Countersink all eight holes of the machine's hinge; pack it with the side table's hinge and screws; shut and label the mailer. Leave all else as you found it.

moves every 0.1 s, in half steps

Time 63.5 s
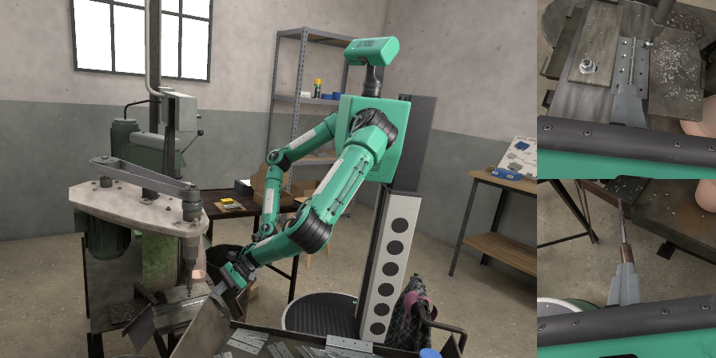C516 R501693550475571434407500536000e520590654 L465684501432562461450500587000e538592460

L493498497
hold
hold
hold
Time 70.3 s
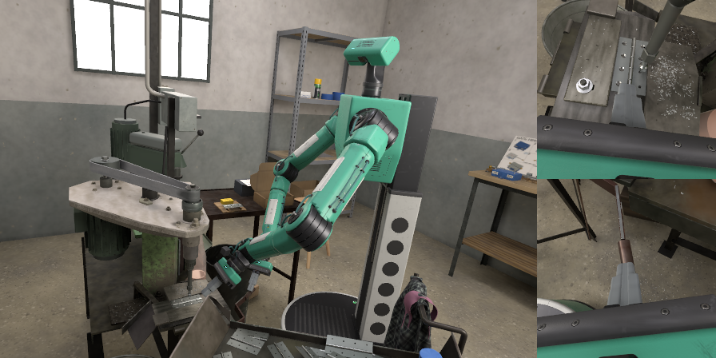C516 R500705549474570433407500536000e531602650 L460678498432562461450500587000e537589458

R504530497
R504526497
R504526497
R504530497
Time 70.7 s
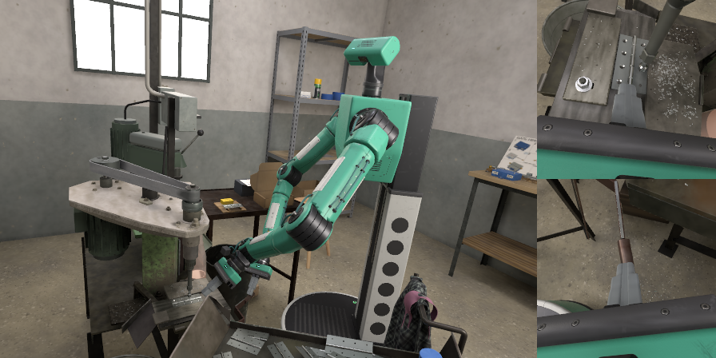C516 R500709549474570433407500536000e534605648 L460678498432562461450500587000e537589458

R504528497
hold
R504528497
hold
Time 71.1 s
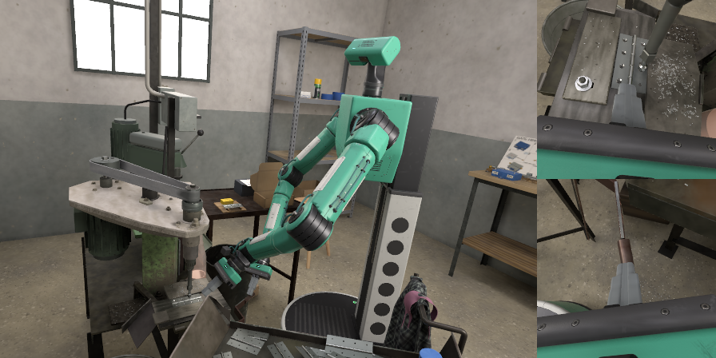C516 R500709549474569433407500536000e535606648 L460678498432562461450500587000e537589458

hold
hold
hold
hold
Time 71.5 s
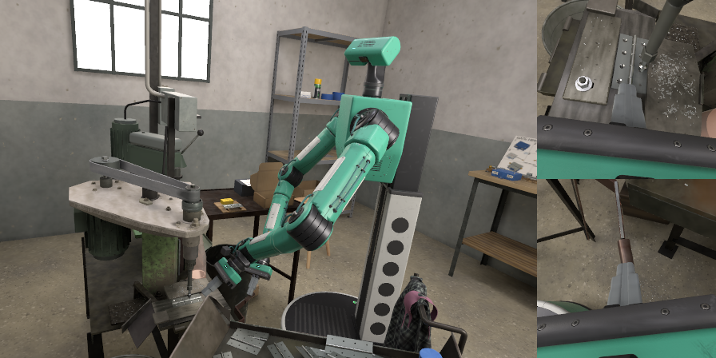C516 R500709549474569433407500536000e535606648 L460678498432562461450500587000e537589458

R504528497 L497500496
hold
hold
hold
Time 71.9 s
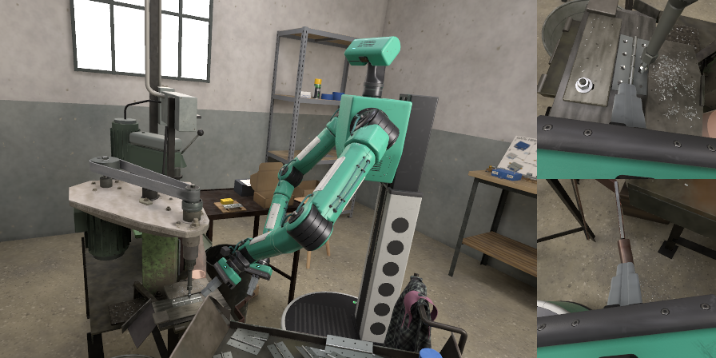C516 R500709549474569433407500536000e535606648 L460678498432562461450500587000e537589458

R503516499
R504504502
R503482504 L498504499
R504458506 L498510499
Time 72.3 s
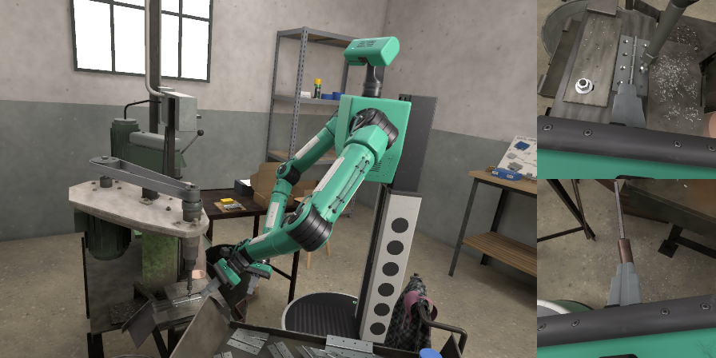C516 R500708549474570434407500536000e532603649 L459679497432562461450500587000e537589458

R504442506 L500516500
R503442504 L500518500e493506514
R502450501 L499518502
R500460500 L497514501
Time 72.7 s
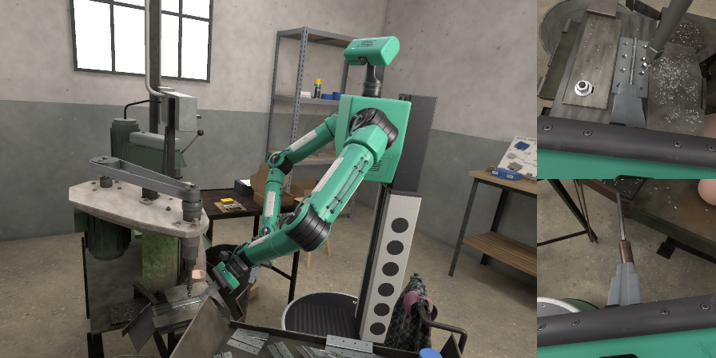C516 R501696550474571434407500536000e521591653 L459682497432562461450500586000e536590460

R500480500 L491508496
R501492498 L481502489
L477498487
R502496501 L481498489
